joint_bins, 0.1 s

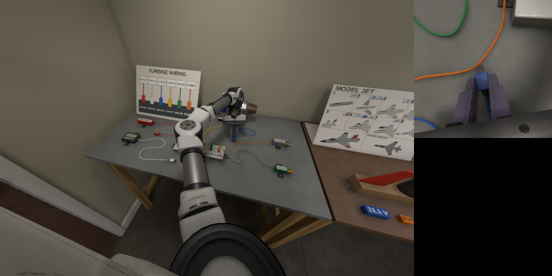R joints -36 89 90 57 -108 -109 135, 804 50 20, -43 -16 -89, -35 94 0, 16. Torso joints 601. Camera 248 25 545, 68 21 -70, 30 -95 0

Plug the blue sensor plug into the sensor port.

126 131 124 130 125 125 114 0 128
